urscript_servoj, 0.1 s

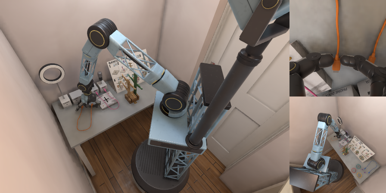R joints 12 54 1 105 -7 19 -19, 688 -127 823, 3 -3 -100, 97 25 2, 11, tips 0 -20 157, 30 113 166, 0 14 159, -30 113 166. Torso joints 618. Camera 182 620 1902, 6 -66 -74, -98 -16 7
servoj([0.2028, 0.9422, 0.0180, 1.8406, -0.1225, 0.3292, -0.3310])
rq_move(237)
set_thumb([0.000, -0.020, 0.157])
set_index([0.030, 0.113, 0.166])
set_middle([0.000, 0.014, 0.159])
set_ring([-0.030, 0.113, 0.166])
set_torso([0.618])

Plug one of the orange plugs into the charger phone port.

servoj([0.1726, 0.8567, 0.0032, 1.9220, -0.1129, 0.3309, -0.3010])
rq_move(255)
set_thumb([0.000, -0.008, 0.151])
set_index([0.030, 0.105, 0.171])
set_middle([0.000, -0.005, 0.148])
set_ring([-0.030, 0.105, 0.171])
